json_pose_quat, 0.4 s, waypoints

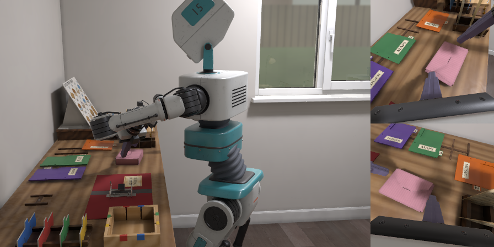R 545 -155 56, 39 34 -85, 65 -76 0, 0. L 484 30 59, 53 -28 -80, -46 -89 1, 0. Base. Camera -606 1557 602, 44 -87 -21, -89 -45 0
{"right": {"position": [0.545, -0.155, 0.056], "rotation": [0.094, -0.904, -0.332, -0.252], "gripper": 0.000}, "left": {"position": [0.484, 0.030, 0.059], "rotation": [0.077, 0.923, -0.221, 0.306], "gripper": 0.000}, "base": [0.000, 0.000, 0.000]}

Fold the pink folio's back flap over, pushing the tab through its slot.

{"right": {"position": [0.552, -0.159, 0.032], "rotation": [0.084, -0.915, -0.305, -0.252]}, "left": {"position": [0.470, 0.043, 0.031], "rotation": [0.054, 0.936, -0.169, 0.305]}}
